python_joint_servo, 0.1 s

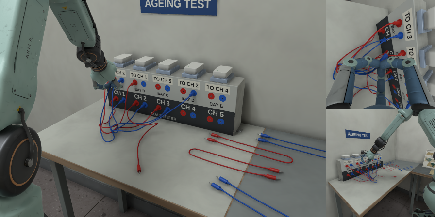R joints -31 17 113 76 -3 -19, 501 308 177, 57 34 -75, 76 -56 33, 1, tips 0 -10 132, 5 2 130, -8 6 133. Torso joints 218. Base. Camera -153 -468 546, 71 56 -43, 61 -79 -3
arm.servo_j([-0.536, 0.300, 1.977, 1.325, -0.060, -0.335])
arm.gripper.move(0.001)
arm.move_thumb(0.000, -0.010, 0.132)
arm.move_index(0.005, 0.002, 0.130)
arm.move_middle(-0.008, 0.006, 0.133)
torso.move(0.218)
base.move(0.000, 0.000, 0.000)

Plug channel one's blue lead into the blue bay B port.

arm.servo_j([-0.543, 0.294, 1.975, 1.506, -0.184, -0.386])
arm.gripper.move(0.000)
arm.move_thumb(0.000, -0.001, 0.126)
arm.move_index(-0.004, -0.002, 0.124)
arm.move_middle(0.004, -0.002, 0.123)
